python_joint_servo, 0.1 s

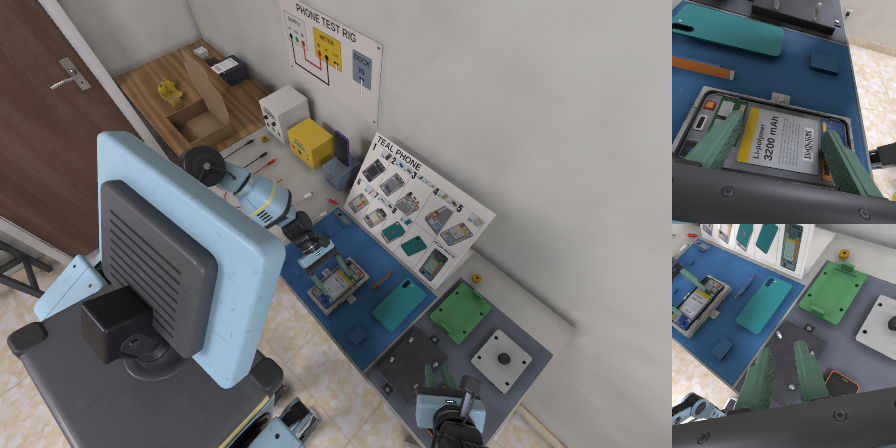R joints 88 111 -65 137 -75 43 -9, 370 -370 208, 58 40 -71, 57 -82 0, 22. L joints 127 13 -146 97 -140 -30 45, 440 -25 34, -15 -81 -56, -99 17 2, 79. Torso joints 460. Base. Camera 192 -296 945, 38 37 -85, 64 -77 -5
right.servo_j([1.544, 1.929, -1.131, 2.397, -1.304, 0.758, -0.165])
right.gripper.move(0.022)
left.servo_j([2.213, 0.228, -2.555, 1.688, -2.443, -0.532, 0.790])
left.gripper.move(0.079)
torso.move(0.460)
base.move(0.000, 0.000, 0.000)

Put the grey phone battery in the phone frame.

left.servo_j([2.219, 0.230, -2.556, 1.693, -2.443, -0.533, 0.792])
left.gripper.move(0.089)
